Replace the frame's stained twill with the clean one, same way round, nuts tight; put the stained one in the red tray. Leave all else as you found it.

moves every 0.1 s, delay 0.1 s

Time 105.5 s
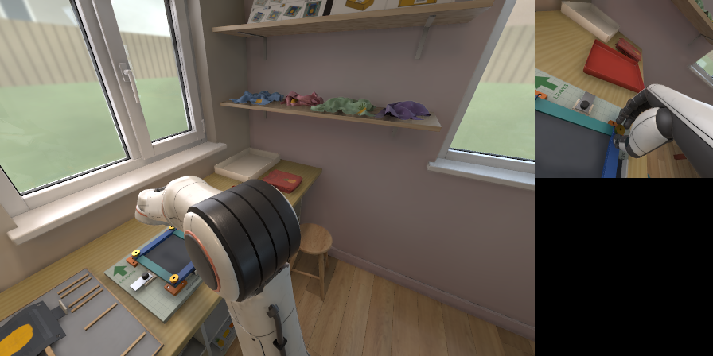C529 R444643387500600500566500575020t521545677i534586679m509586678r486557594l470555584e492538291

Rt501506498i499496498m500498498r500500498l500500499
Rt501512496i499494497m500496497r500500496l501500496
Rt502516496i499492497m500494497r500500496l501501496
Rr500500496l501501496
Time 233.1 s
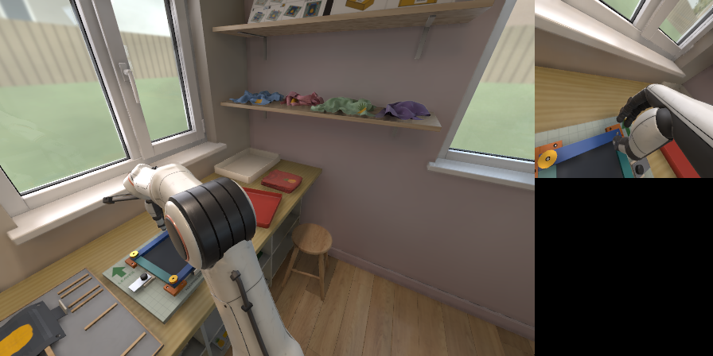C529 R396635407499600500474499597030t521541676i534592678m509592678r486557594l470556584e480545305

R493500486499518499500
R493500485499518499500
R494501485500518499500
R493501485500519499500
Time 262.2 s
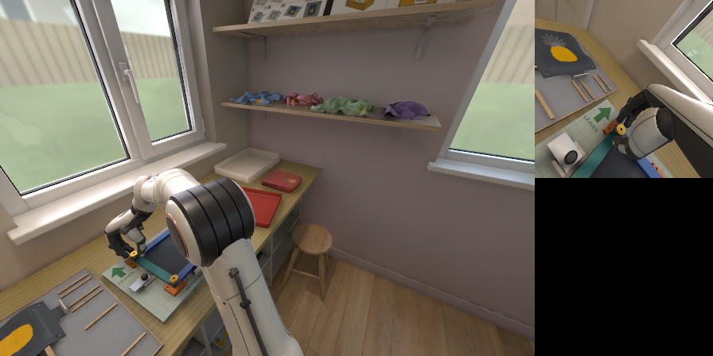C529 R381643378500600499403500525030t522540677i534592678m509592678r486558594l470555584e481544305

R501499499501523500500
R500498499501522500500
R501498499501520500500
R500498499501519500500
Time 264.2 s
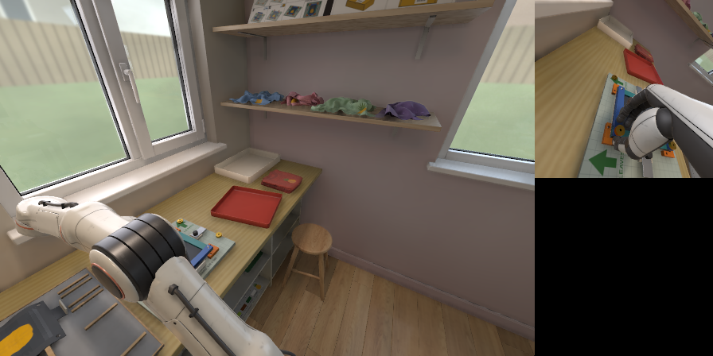C529 R381643378500600501579500561030t522540677i534592678m509592678r486558594l470555584e449565306

R502500501499530499500
R501501500499520500500
R501501499499508500500
hold
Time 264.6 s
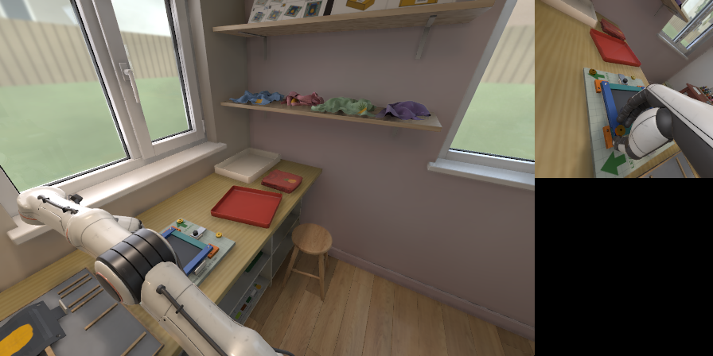C529 R381643377500600500594500535030t522540677i534592678m509592678r486558594l470555584e442576312

R502499500500500500500
hold
R501499500
Rt500503500i500499500m500498500
Rt500506500i500495500m500495500
R501499501
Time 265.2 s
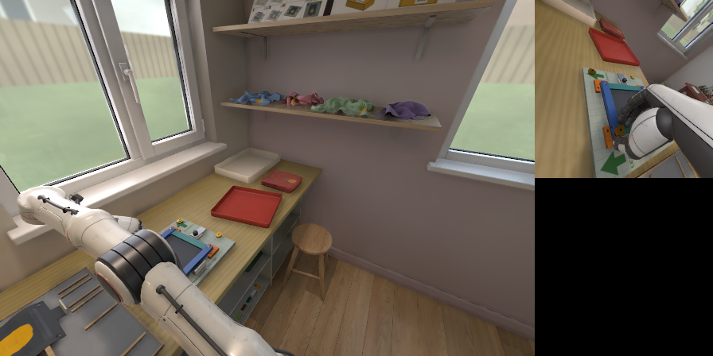C529 R381643378500600500594500535030t522541677i534592678m509592678r486558594l470555584e442576312

Rt499506500i500495500m500495500
Rt500500499i500495500m500495500
Rt500504498i499499499m500499499
Rt501511497i499497499m500498498r500500497l500500497
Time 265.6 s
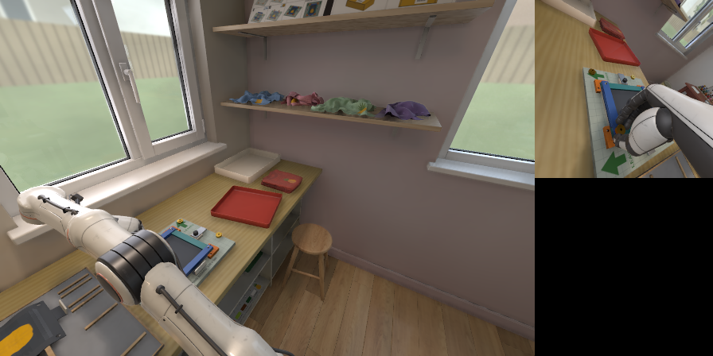C529 R380643378500600500594500535019t521545677i534585678m509585678r486558594l470555584e442577312

Rt502518495i499495498m500495497r500500496l501500496
Rt501518495i499493498r500500496l501501496
Ri499492497m500493497r500500496l501501496
Rr500500496l501501496
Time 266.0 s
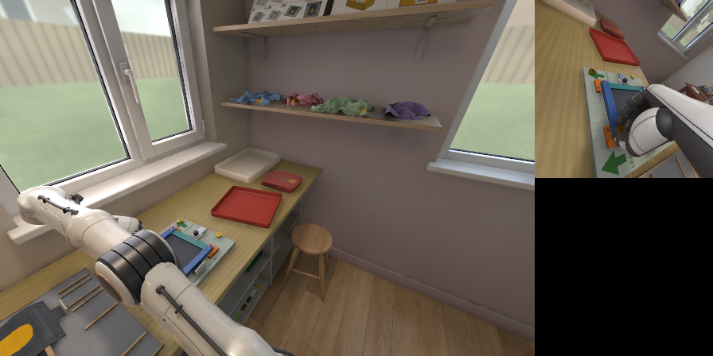C529 R380643378500600500594500535016t522548676i534586678m509585677r486558589l470556580e442577312

R502498500500490500500r500500496
R502498500500477500500m499494498r499501496l500501497
R502498500500471500500i498493498r499501496l500501497
R501498499500468501500
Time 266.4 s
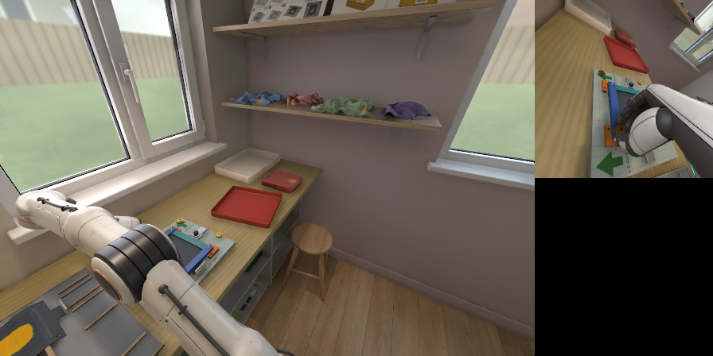C529 R381643378501600500581500559016t521548676i534585677m508584677r486558584l470558575e447567307

R501498499500463501500r500501497l500501497
R502498499500460501500
R501498500501457501500
R501498500501456501500r499502498l500501499
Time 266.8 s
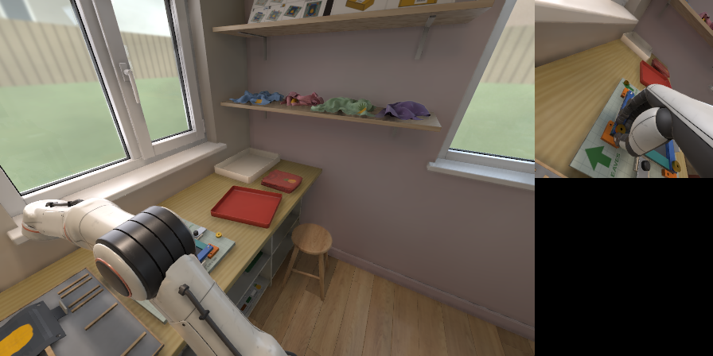C529 R380643378501600500534500594016t521548676i533585677m508584677r486559581l469559573e462552300

R502498499500454502500
R502499499500454502500
R502498499500458502500
R501498499500468502500
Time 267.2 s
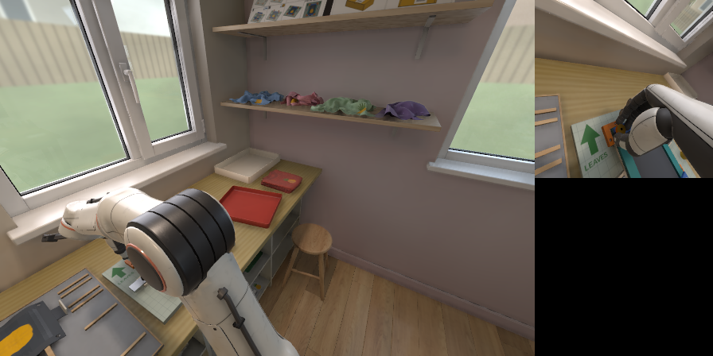C529 R380643378502600500475501597016t522548676i533586678m508585677r485560579l469560572e474545296

R501499500500476502500
R501498500500478501500
R501498500500478501500
R502499500500479502500
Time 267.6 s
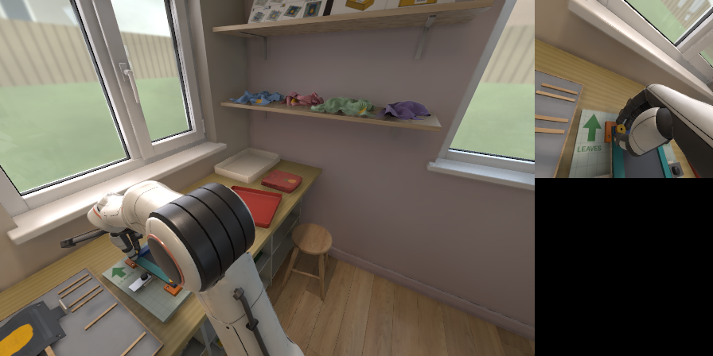C529 R380643378501600500437501577016t521548676i533586678m508585677r485560579l469560572e481542297

R502498501500480502500
R501498501500481501500
R501499501499481500500
R501499500499481501500
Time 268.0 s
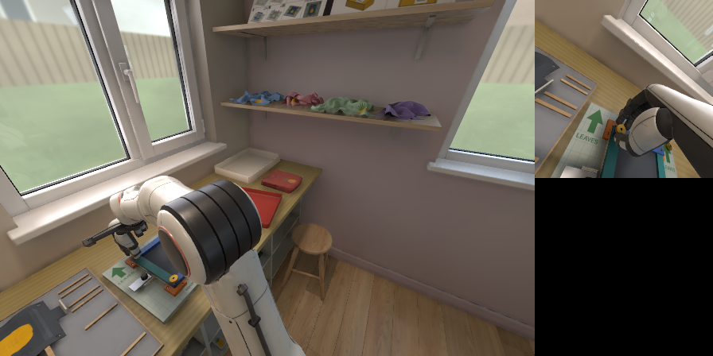C529 R381643378501600500417501555016t522548676i533586678m508585677r485560579l469560572e482542299

R501499500499480501500
R501499500499478501500
R501499500499476501500t500515496r500501500
R501499500499475501500
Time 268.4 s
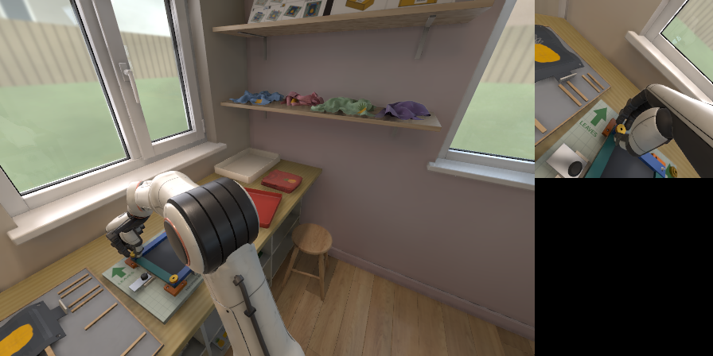C529 R381643378500600500405500530016t522548676i533586678m508585677r485560579l469560572e481544303

R500499500499474501500
R500499499499468500500
R501499499499463500500
R501499500499460500500
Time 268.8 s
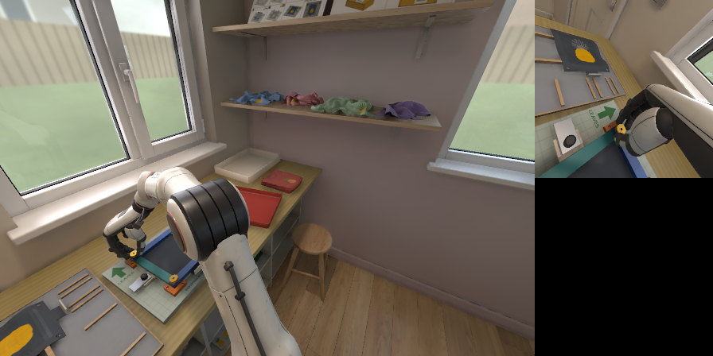C529 R380643378500600501401501485016t521548676i533586678m508585677r486561580l469560572e477548311

R501499500499459500500
R501500500498460500500
R501500500498462500500
R500500499498464499500
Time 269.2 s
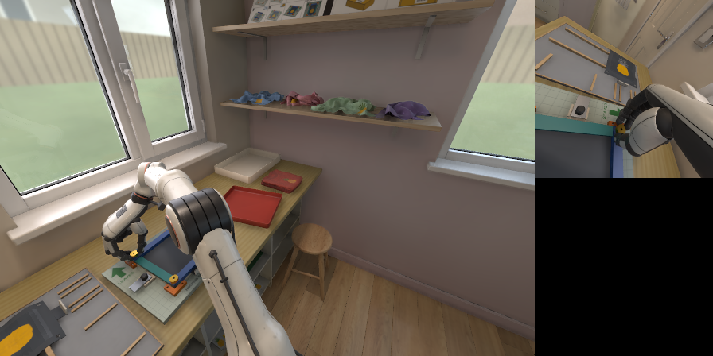C529 R381643378499600501432500427016t521548676i533586678m508585677r486561580l469560572e466565327

R500500499499469499500
R500500499499482499500
hold
R501500499499499499500
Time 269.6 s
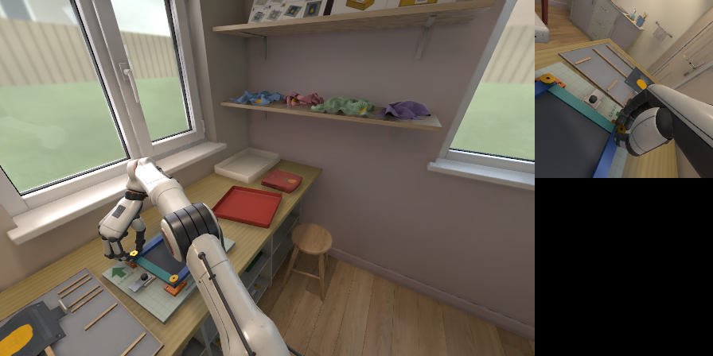C529 R380643378499600500456500410016t521548676i533586678m508585677r486561580l469560572e459576332

hold
hold
Rt500511497i499494498m500496498
R501499499t500503499i500498499m500499499
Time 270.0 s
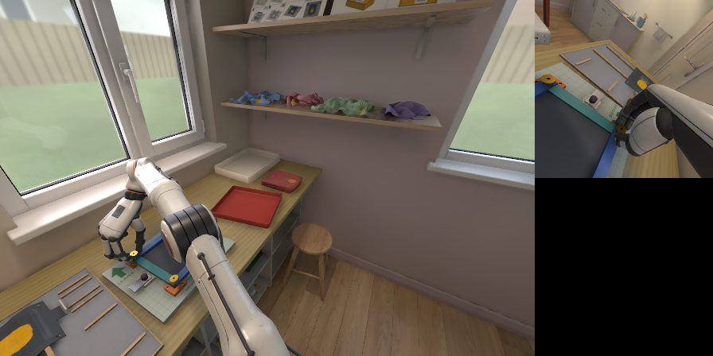C529 R380643378499600500456500410016t521548676i533586678m508585677r486561580l469560572e459577333

Rt500499500i500501500m500501500
Rt500499500i500502500m500501500
Rt500498500i500502500m500502500
Rt500498500i500503500m500503500
Rt500495500i500504500m500505500r500499502l500499502
Rl501498505
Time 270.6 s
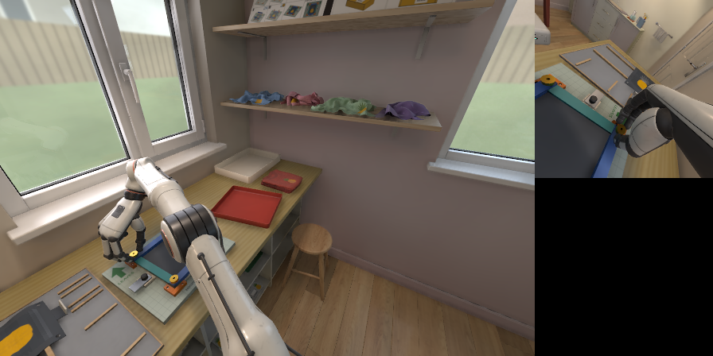C529 R380643378500600500456500410023t521545677i534589678m508588677r486561580l469560572e459577333

Rt501497500r500497509l502496506
Rm501501501r500498506l501499506
Rl500499503
Rr500500503l500500502
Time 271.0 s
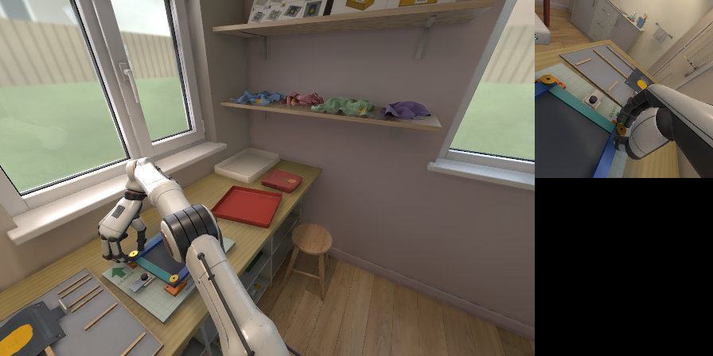C529 R380643378500600500456500410029t521541677i534592678m508592677r486558587l470556578e459577333

R501499500500503500500l500500502
R501499500500515500500r500500503l501500502
R501498500500527500500r500500503l501500502
R502498499501533500500r500500503l501500502
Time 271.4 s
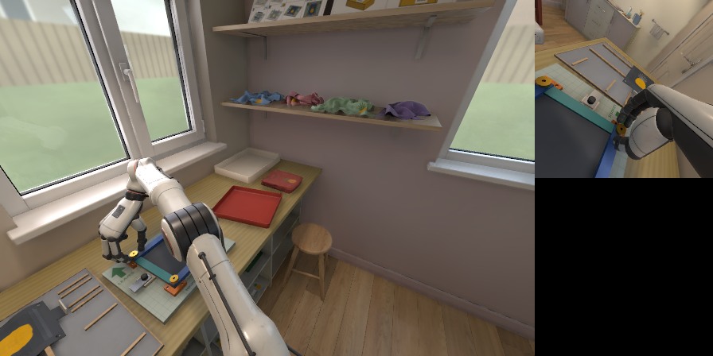C529 R380643378500600500448500415030t521541677i534592678m509592678r486558590l469556581e461573331

R502498499501537501500l500500502
R501498499501540501500r500499502
R502498500501541501500l501499501
R501498500502541502500l501499501
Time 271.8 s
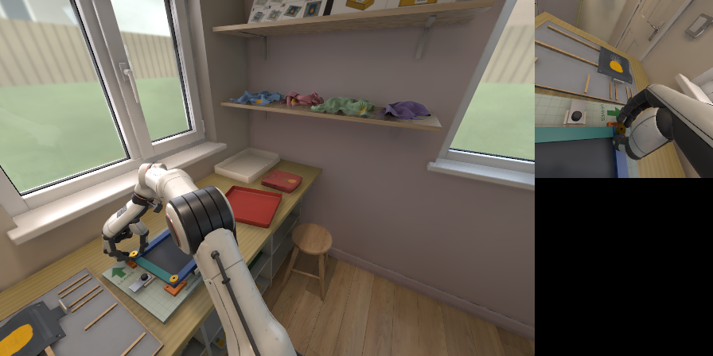C529 R380643378502600499408501461030t521541677i534592678m509592678r486557593l469556584e473554317

R502497500502540502500
R502497499502533501500
R501498499502527501500
R500499499502525500500
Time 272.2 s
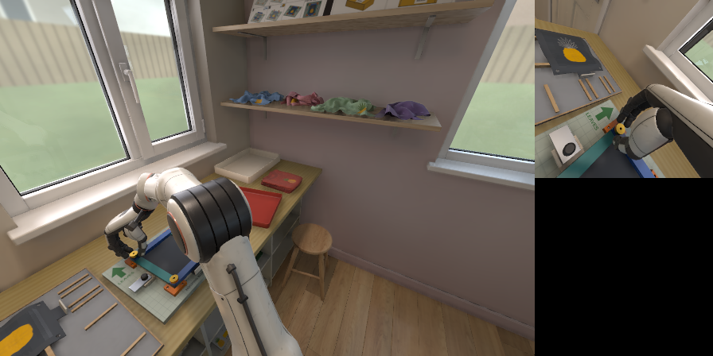C529 R381643378500600499400500510030t521541677i534592678m509592678r486557594l470555584e479546308

R501499499501524500500
R501498499501523500500
R500498499501521500500
R500498499502519500500
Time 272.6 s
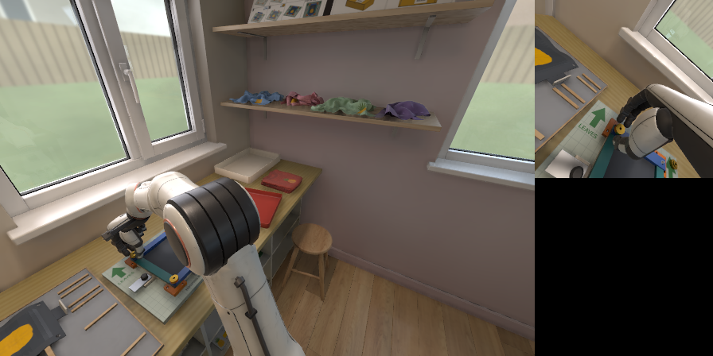C529 R381643378500600499413501549030t521541677i534592678m509592678r486557594l470555584e482542300

R500499499501519500500
R500498499501519500500
R501498499501520499500
R501499498501521499500
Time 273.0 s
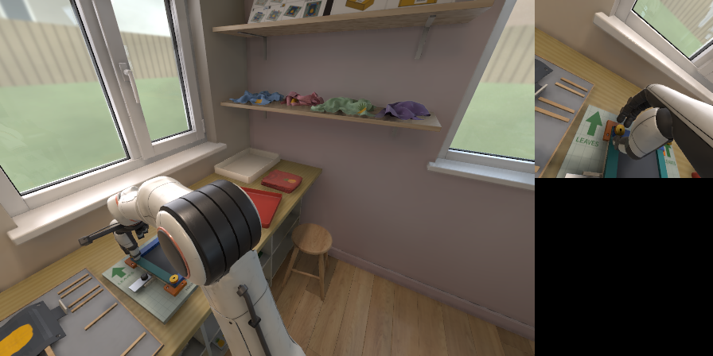C529 R380643378499600499431500572030t521541677i534592678m509592678r486557594l470555584e482542297

R500499499501521499500
R500499500501521499500
R501499500501522499500
R501498500501529499500
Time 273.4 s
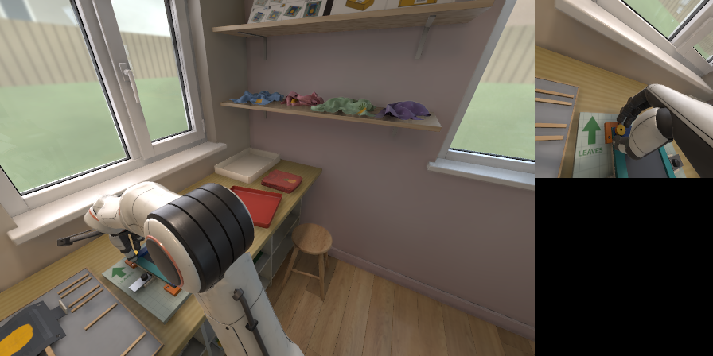C529 R380643378500600499458500591030t521541677i534592678m509592678r486557594l470555584e478543296

R501499500501538499500
R500499500501542499500
R500499500500543499500
R500499500500544499500
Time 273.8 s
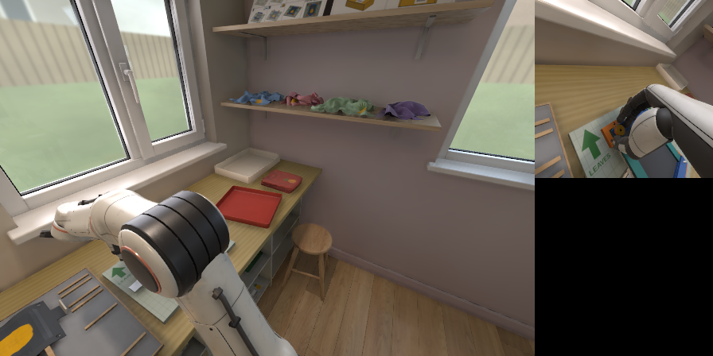C529 R381643378499600500505500600030t521541677i534592678m509592678r486557594l470555584e470546297

R501500500500543498500
R501501499500542498500
R501501499500539498500
R501500500499533499500
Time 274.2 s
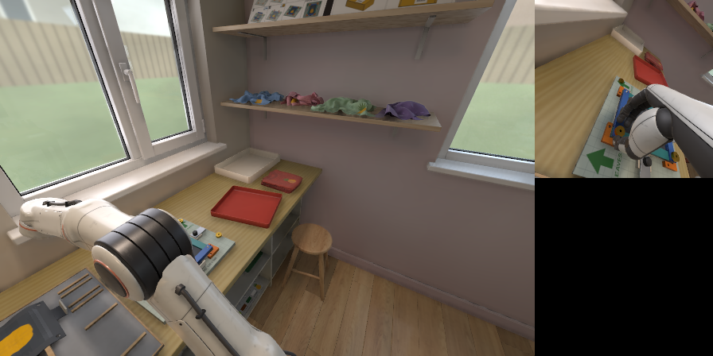C529 R381643378499600501571500571030t521541677i533592678m509592678r486557594l470555584e450563305

R502500500499531499500
R502500500499526499500
R501501499499515500500
hold
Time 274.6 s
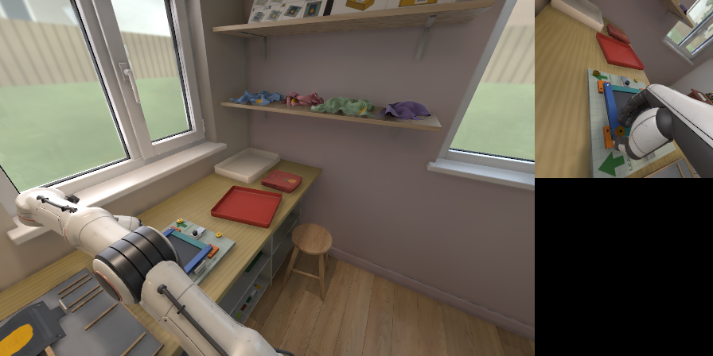C529 R381643378500600501593500536030t521541677i534592678m509592678r486557594l470555584e442576312

hold
hold
Rt500504500i500498501m500495500
Rt500505500i500492501m500494500
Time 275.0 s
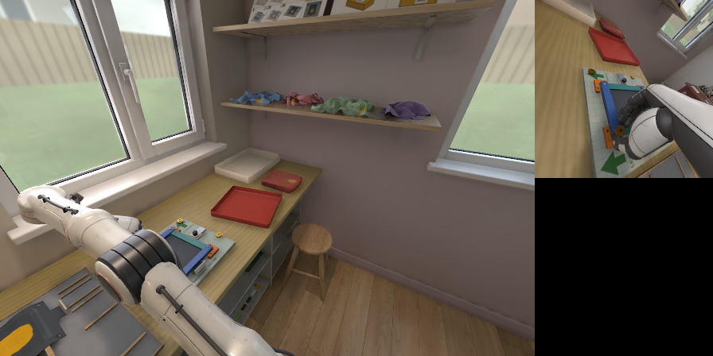C529 R381643378500600500594500534028t521542677i534592678m509591678r486557594l470555584e442577312

R501500500i500496500m500494500
Rt500499500i500493500m500495500
Rt500503499i500498499m500499499r500500499
Rt501510498i499496499m500497498r500501496l500501497
Rt501511497i499497498m500497498r500500496l501501496
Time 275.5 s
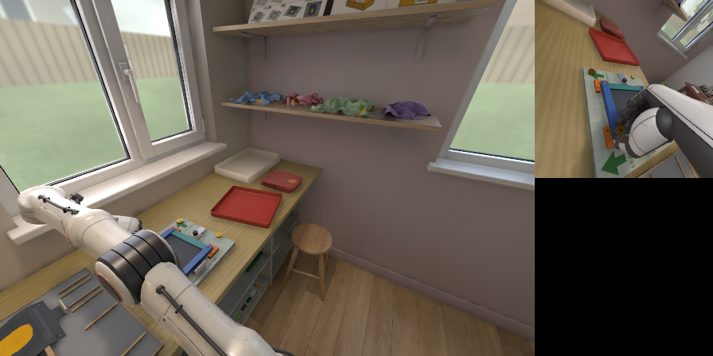C529 R380643378500600500594500535020t522544677i534585678m509585678r486557594l470555584e442577312

Rt501511497i499496498m499496498r500500496
R502499500500496500500i499495498m499495498r500500496l501501496
R502498500500485500500t500511497i499494498m499494498r500500496
R502498499500475500500t501513497i499493498m500494498r500501496l501501497
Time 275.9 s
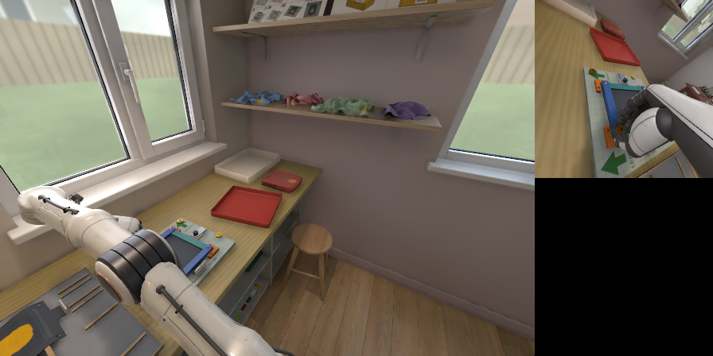C529 R381643378500600500592500540017t522546676i533585677m508584677r486557588l470557579e444573310

R501498499500470500500t500515496i499492498m500494498r500501496l500501497
R501498499500466501500t500516496m500494498r500501496l500501497
R501498499500461501500t499516495r499501496l500501497
R501498499501458501500i499492497m500493497r499501497l500501497
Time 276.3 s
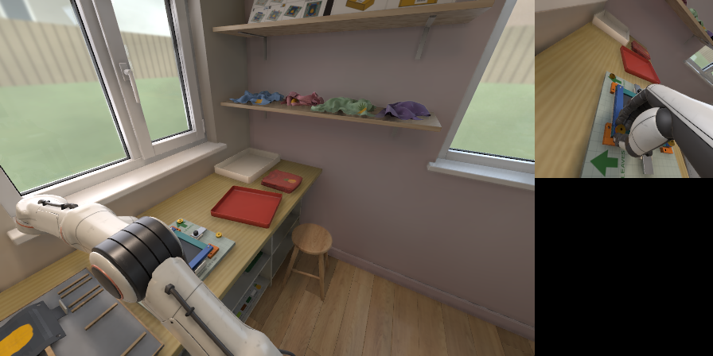C529 R381643378501600499569500572016t523547676i534585678m509584677r486558584l470558576e452561305

R501498499501457501500r499502498
R501498499500456502500
R501498499500454502500r500502499
R501498498500454502500
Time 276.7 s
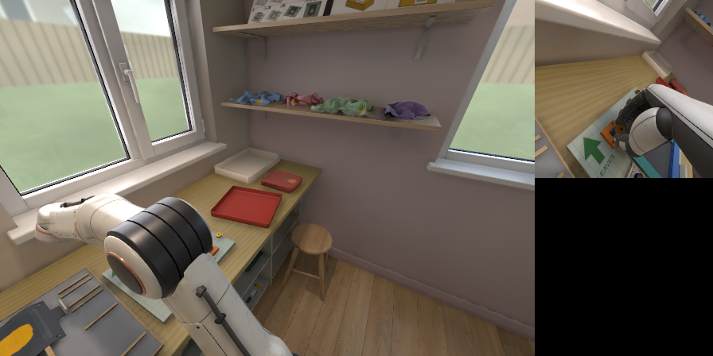C529 R381643378501600500511500599016t522547676i534584677m509584677r486559581l469559573e468548298

R502498498500462502500
R502498500500472502500
R501498500500477502500
R501498500500478501500
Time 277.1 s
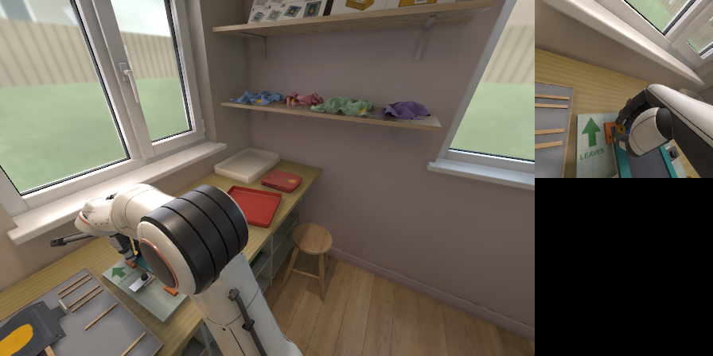C529 R380643377501600500455501589016t522547676i534584677m509584677r486560580l469559573e479542296

R502498500500478501500
R502498500500480502500
R502498501500481502500
R501498501499481501500
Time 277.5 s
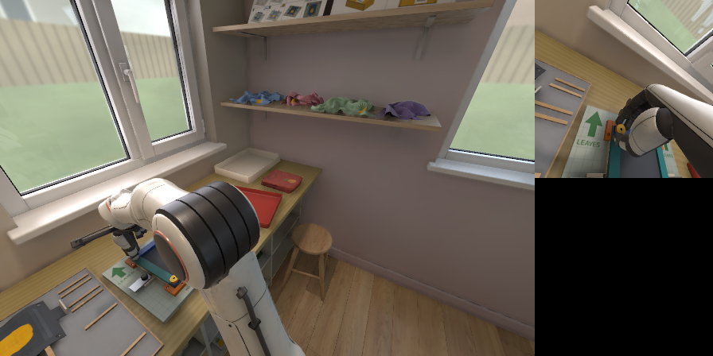C529 R381643377501600501426500568016t522547676i534584677m509584677r486560580l469559573e482542298

R501498500499481500500
R501498500500481501500
R501499500500479501500
R501499500499477501500
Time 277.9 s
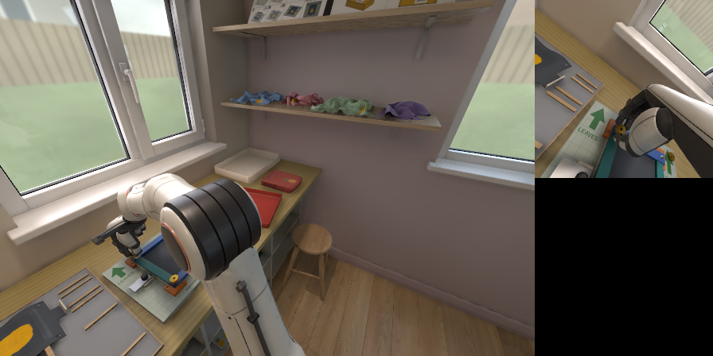C529 R381643377501600501412500547016t522547676i534584677m509584677r486560580l469559573e482543300

R501498500499476501500
R501498500499475501500
R501499500499471500500
R501499500499465500500
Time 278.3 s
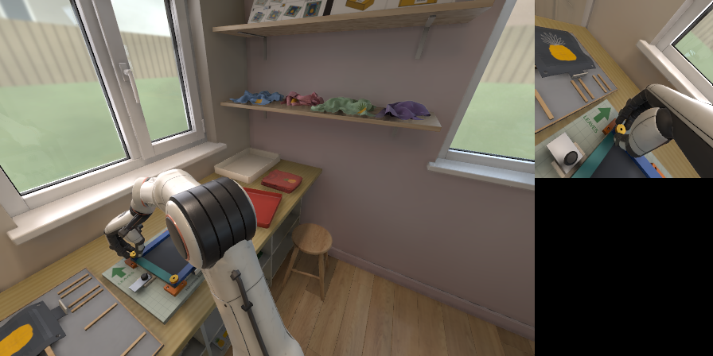C529 R381643378500600501401500512016t522547676i534584677m509584677r486560580l469559573e480545306

R501499500498462500500
R501499500498460500500
R501499500498459500500
R501499500498461500500
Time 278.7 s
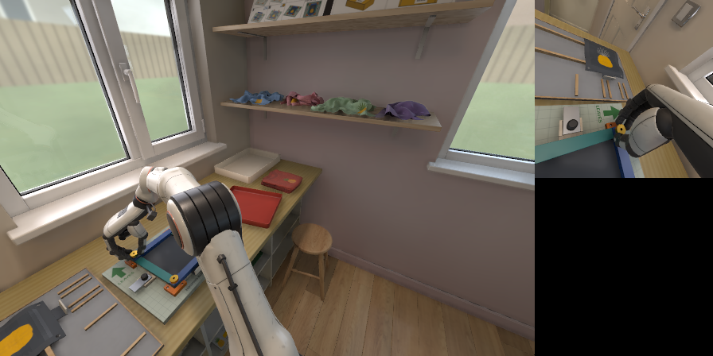C529 R380643378500600501410500457016t522547676i534584677m509584677r486560580l469559573e472555319

R501499499499464499500
R501499499499465499500
R501499499498474499500
R501500499498488498500
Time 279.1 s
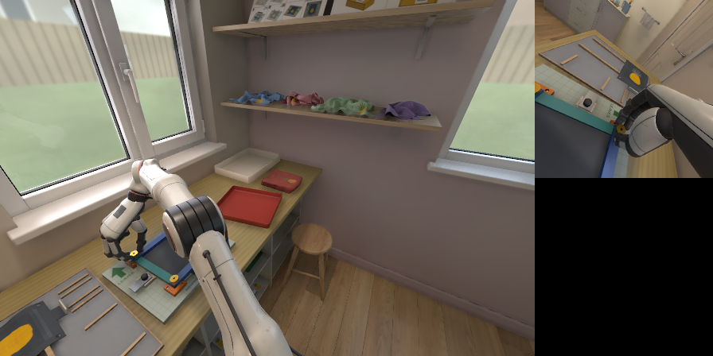C529 R381643378498600501447500415016t522547676i534584677m509584677r486560580l469559573e462571330

hold
Rt499513496i498493498m500495498r499501499
Rt499511497i498494499
R501499499500500500500t500506498i499497499m500497499r500500499
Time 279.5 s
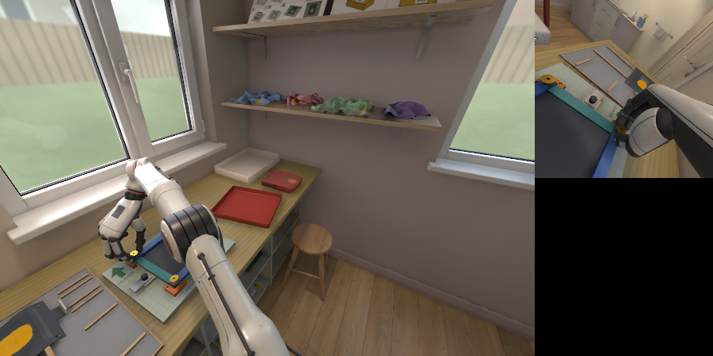C529 R381643378500600500456500410016t521547676i534584677m509584678r486561580l469559573e459577332

Rt501500500i501500500m500499500r501499500
Rt501500500i501501500m500501500
Rt500499500i500502500m500502500
Rt500499500i500503500m500502500
Rt500498500i500503500m500503500
Rt500496500i500504500m500504500
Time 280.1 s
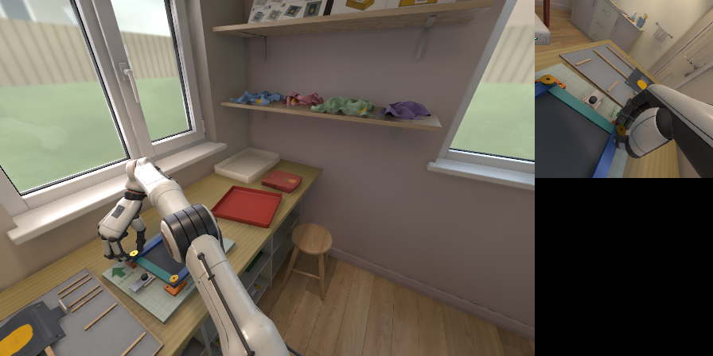C529 R380643378500600500456500410022t521544676i534587678m509587678r486560580l469559572e459577332

Rt500497500
Rt500499500i500502500m500503500r499499502l500499502
Ri500502500r499498509l501497508
Rr499500507l500498505
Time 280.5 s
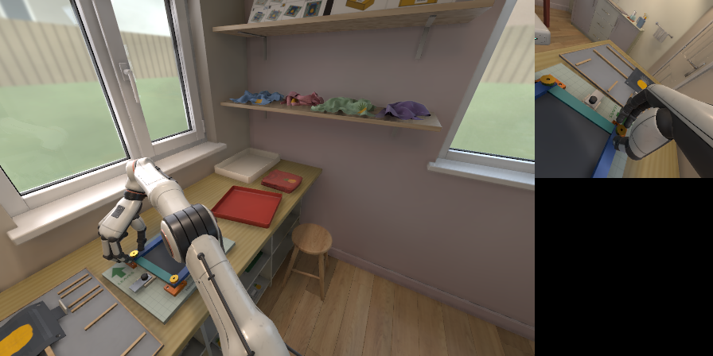C529 R380643378500600500456500410028t521541676i534590678m509591678r486560580l469559573e459577332

Rt500499500m500501500r500499504l500499503
R501499499500507500500r500500503l501498504
R501498499500521500500
R502498500500530500500r500500503
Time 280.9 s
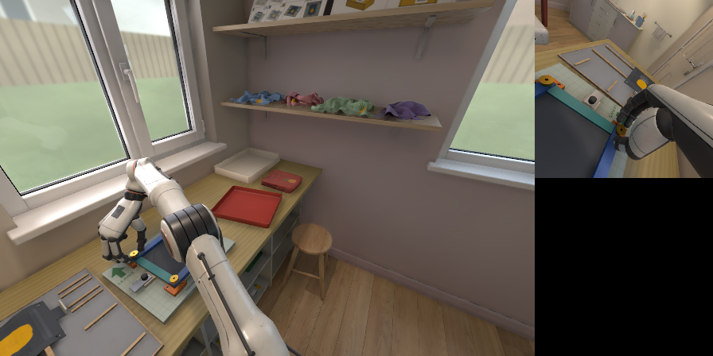C529 R380643377500600500449500414030t521541676i534592678m509592678r486558589l469555581e462571330

R502498500501534501500r500500503l501501502
R501498500501538501500
R502497499501541501500r500499502l500501502
R502498500501541501500r500499502
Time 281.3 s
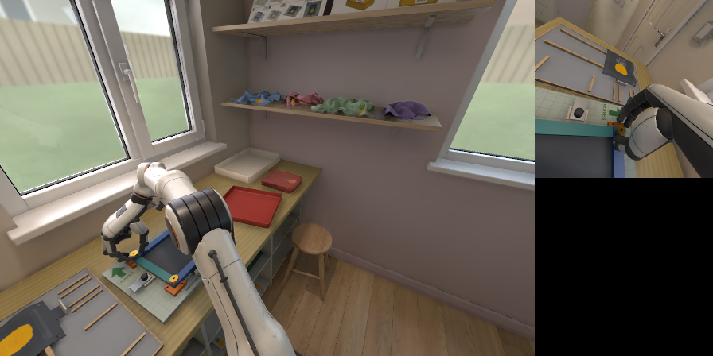C529 R380643377501600499416500446030t521541676i534592678m509592678r486558592l470555583e469559323

R501498499502540501500
R501498499502537501500
R501497499502532501500
R501498500502527501500
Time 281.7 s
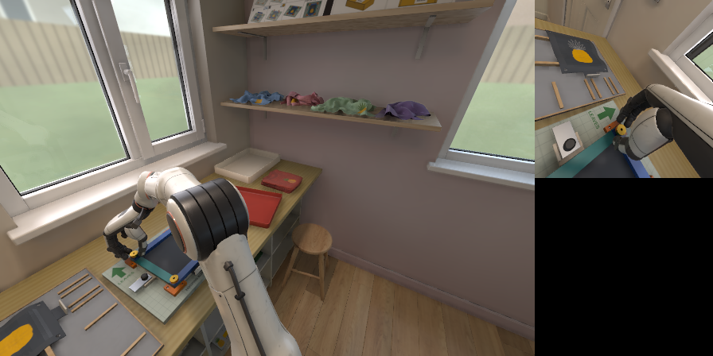C529 R380643378501600498400501503030t521541676i534592678m509592678r486557594l469555585e478547310

R501499499502525501500
R501499499502523500500
R501498499501522500500
R500498499501520500500
